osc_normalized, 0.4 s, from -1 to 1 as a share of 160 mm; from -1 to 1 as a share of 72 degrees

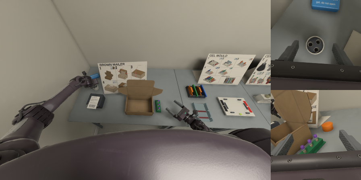R 379 -322 106, 80 59 -7, 57 -80 -21, 110. L 661 354 82, 49 20 -85, 38 -93 0, 80. Base. Camera 125 -7 791, 53 -4 -85, -8 -100 0

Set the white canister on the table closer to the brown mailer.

[-0.006, 0.000, 0.003, 0.000, 0.000, 0.000, -1.00, 0.017, 0.007, -0.022, 0.002, 0.002, 0.004, -0.45, 0.000, 0.000, 0.000]
